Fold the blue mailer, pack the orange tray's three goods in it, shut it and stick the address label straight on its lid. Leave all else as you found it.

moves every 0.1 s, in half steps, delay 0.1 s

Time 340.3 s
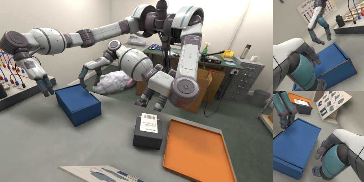C531 R391590396510599510570500429016t521539653i529576655m506575654e406543510 L445586411477595477568532566041t521473653i530411655m506411654e568566369

R437456577487496514500t500503500 L583466433477500522500t500502500i500501500m500501500e626472471
R440460572487496512500t500503499i500498499m500499499 L578472438478500520500t500501500i500501500m500502500e623470478
R462476545493498507500t500501500i500499500m500499500 L549484461487500514500t500498501
Rt500501500 L517494485
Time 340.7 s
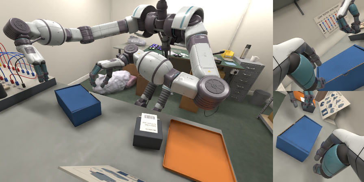C531 R378581411500600500572500431009t522543653i529572654m506572654e401540526 L461579398463585464561552560036t521471653i530415654m506415654e591560364

Lt501491498i500505499m500502499
Lt500499500i500501500m500501500
hold
Lt499503501m500499501
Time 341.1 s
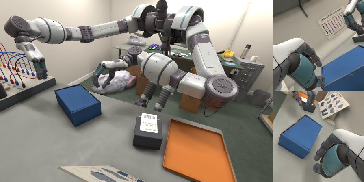C531 R378581411500600500572500431008t522543653i529572655m506572654e402540526 L461578397462585463561553559026t522465652i530419654m506417654e592560364

R502498502 L504498501
R502498502 L502498500
R500500500
hold
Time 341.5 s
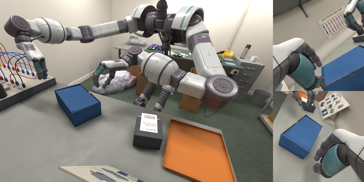C531 R378580412500600500572500431008t522543653i529572655m506572654e401540526 L462578397462585463561553559030t521468653i530417654m506416655e592560364

hold
hold
B498498504
B491492514
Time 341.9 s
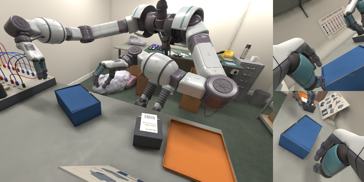C531 R378581411500600500572500431008t522543653i529572655m506572654e401540526 L461578397462585463560553560030t521468653i530417654m506416655e592560364

B482483528
L503496505 B474475540
B470470547
B469469549
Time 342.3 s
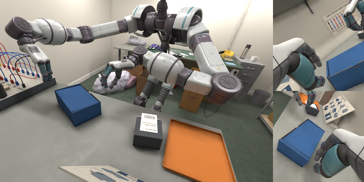C531 R392580406500600500579500439008t522543653i529572655m506572654e402540522 L476578400466585459554553566030t521468653i530417654m506416655e609560382

B471472545
B477478536
R499504496 B486486523
hold
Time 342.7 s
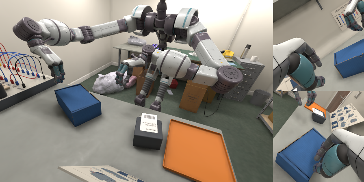C531 R405580403500600500585500448008t522543653i529572655m506572654e403540519 L489578406470585456547553571030t521468653i530417654m506416655e622560400

hold
hold
hold
hold
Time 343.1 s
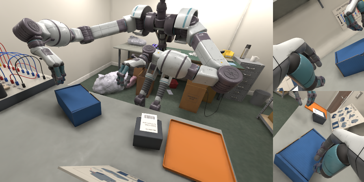C531 R405581401500600500586500448008t522543653i529572655m506572654e403540519 L490578405471585456546553571030t521468653i530417654m506416655e624560402

hold
hold
hold
R494504509500514500500 L550516477482482507500
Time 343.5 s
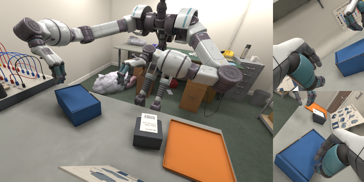C531 R405580402500600500586500448008t522543653i529572655m506572654e403540519 L490578406471585456546553571030t521468653i530417654m506416655e624560402

R489504522500526500500 L600528461464466515500e570524535
R487504532500532500500 L623538458458460518500e581526541
R488500530498532500500 L619542455458460516500e567524540
R486506528498532500500 L608558449459460512500e550526537
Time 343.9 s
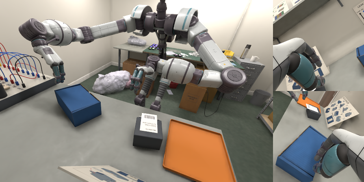C531 R403581406499600500575500433008t522543653i529572655m506572654e400542527 L510583397476569432524572565030t521468653i530417654m506416655e636564408

R485508523500530498500 L591568443462464508500e532526531
R489504512500518498500 L558568445474476505500e516520522
L528558451487486502500
L509532467
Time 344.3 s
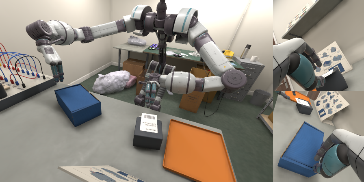C531 R401582410500600500562500422008t522543653i529572655m506572654e397543537 L526595385488551415506586551030t521468653i530417654m506416655e644568414

R500502500500500500500 L502512488
hold
R500500502
hold
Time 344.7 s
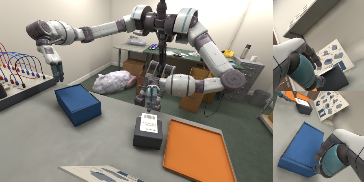C531 R401582410500600500562500422008t522543653i529572655m506572654e398543537 L527598382490550414506587550030t521468653i530417654m506416655e644569415

hold
R498502500 L498502498
R498502500
hold
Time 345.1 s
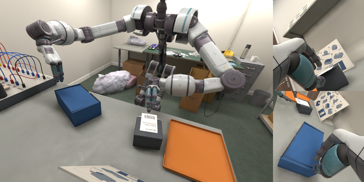C531 R401582410500600500562500422008t522543653i529572655m506572654e398543537 L527598382490550414506586550030t521468653i530417654m506416655e644569415

hold
L497506483
L495512466
L495512462
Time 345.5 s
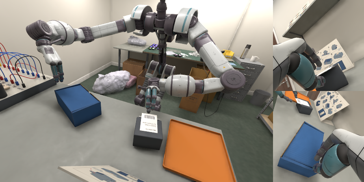C531 R401582410500600500562500422008t522543653i529572655m506572654e398543537 L526599380490550414506587550030t521468653i530417654m506416655e644569415

L494508468
L495504473e496490491
R500500500 L497502475
hold
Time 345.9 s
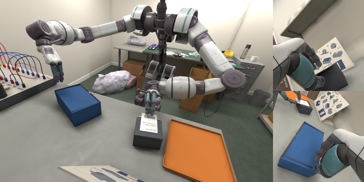C531 R401582410500600500562500422008t522543653i529572655m506572654e398543537 L525600373490550414506587550030t521468653i530417654m506416655e643568414

L501502496
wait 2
Lt500496500i500502500m500504500
Lt500494500i500504500m500505500
Lm500505500
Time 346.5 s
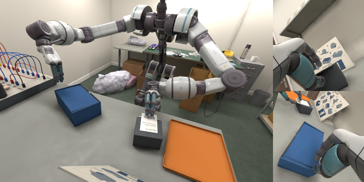C531 R401582410500600500562500422008t522543653i529572655m506572654e398543537 L525601372490550414506586550029t521467653i530418654m506417655e643568413

Lt500495500i500504500m500506500
Lt500496500i500504500m500505500
Lt500496500i500504500m500506500
Lt500496500i500504500m500506500
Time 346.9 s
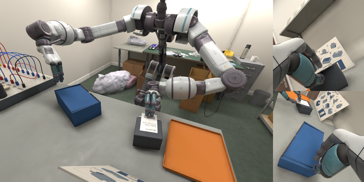C531 R401583410500600500562500422008t522543653i529572655m506572654e398543537 L525601372490550414506586550015t521460653i530423654m506425655e643568413

Lt500495500i500504500m500506500
Lt500495500i500504500m500506500
Lt500495500i500504500m500506500
Lt500495500i500505500m500501499
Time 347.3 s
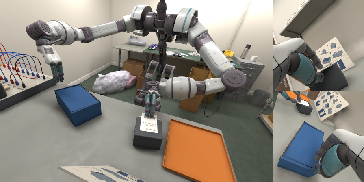C531 R401583410500600500562500422008t522543653i529572655m506572654e398543537 L525601372490550414506586550006t522455653i530427654m506431655e643568413

Lt500500499i500505500
L500502498t500501499i500505500
Lt500496499i500501499m500503499
Lt500491498i500501499m500504499
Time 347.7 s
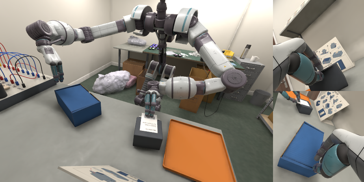C531 R401583410500600500562500422008t522543653i529572655m506572654e398543537 L525601372490550414506587550003t522455653i530432655m506431655e643568413

Lt501487497i500503498m500504499
L500496500t501488497i500506498m500505498
L501490504t501491498m500506498
L502478513
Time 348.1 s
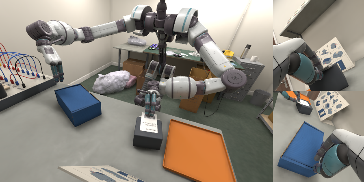C531 R401582410500600500562500422008t522543653i529572655m506572654e398543537 L525600372490550414506587550000t521450653i530431655m506431655e643567413

L501466523
L502454529i499506498
L503446527e504486493
L503436523e502480488
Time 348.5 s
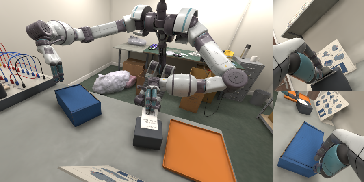C531 R401582410500600500562500422008t522543653i529572655m506572654e398543537 L526592377490550414506586550000t522449653i530432654m506434655e645565413

L502428521e500480488
L494428519e497482487
L483430515498504500500
L454448513498512500500
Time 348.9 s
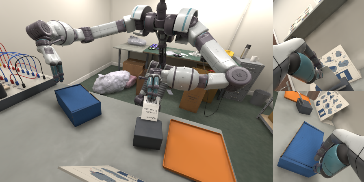C531 R401583410500600500562500422008t522543653i529572655m506572654e398543537 L526579381489551414506586550000t522450653i530432654m506434655e645562411

L421474515500520500500e457506483
L399490516500524500500e440512482
L390498516500526500500e438512483
L390500516500528500500e440510484
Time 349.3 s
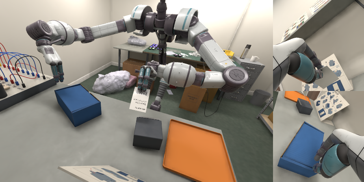C531 R401583410500600500562500422008t522543653i529572655m506572654e398543537 L511572384479550416512586549000t522450653i530432654m506434655e636563407

L390502516500530502500e442506484
L390500518502530502500e444504486
L390498516502530500500e441500488
L389500516500530500500e441498488
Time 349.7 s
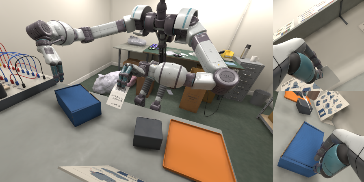C531 R401582410500600500562500422008t522543653i529572655m506572654e398543537 L486571388463550422522587545000t522450653i530432654m506434655e623565404

L389502516500530502500e439498488
L391500514502530502500e439496488
L393502515502528500500e439494490
L396502518502526500500e436494493
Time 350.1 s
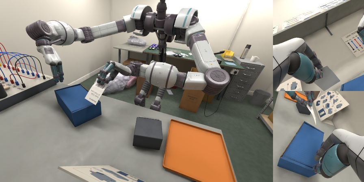C531 R401583410500600500562500422008t522543653i529572655m506572654e398543537 L462571392448550431530587540000t522450653i530432654m506434655e609565401

L406504522500520500500e435498497
L419510524500514500500e436508503
L429512526e437514510
L437512528e436516513
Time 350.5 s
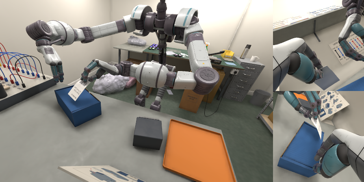C531 R401583410500600500562500422008t522543653i529572655m506572654e398543537 L441572396439550438536587535000t522450653i530432654m506434655e595565401

L439514530e436516515
L452510523e451512512
L477504512
hold
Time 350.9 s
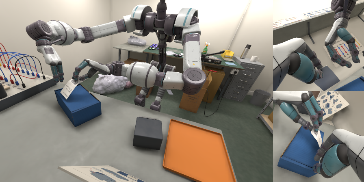C531 R401583410500600500562500422008t522543653i529572655m506572654e398543537 L429574402438550439536587535000t522450653i530432654m506434655e582568404

hold
hold
hold
hold
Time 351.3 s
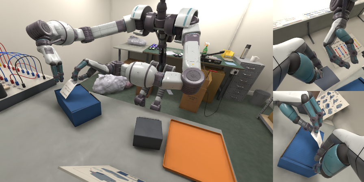C531 R401582410500600500562500422008t522543653i529572655m506572654e398543537 L429574402438550439536587535000t522450653i530432654m506434655e581568404

Lt500493497i500507497m500502499
L500502500
L502514502500502500500
L501526504
